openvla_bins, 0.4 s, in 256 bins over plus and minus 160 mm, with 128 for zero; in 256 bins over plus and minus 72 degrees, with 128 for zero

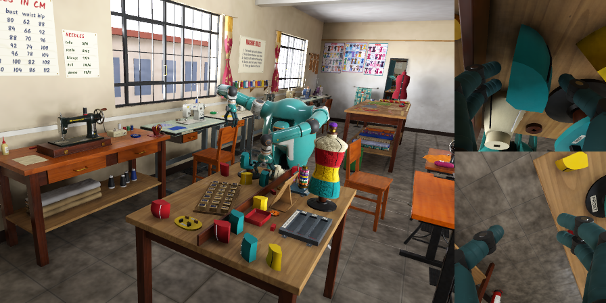R 21 -195 2221, -6 96 27, 61 25 -75, 62, tips 0 -40 145, 12 39 146, -12 39 146. L 228 142 1904, 0 89 46, -96 -13 26, 67, tips 0 42 145, 12 -41 147, -12 -42 147. Base. Camera 1492, 5 -96 -27

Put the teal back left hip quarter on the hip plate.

128 128 128 128 128 128 126 128 128 128 128 128 128 128 128 128 128 128 128 128 128 128 77 128 115 129 128 141 128 128 141 128 128 128 128
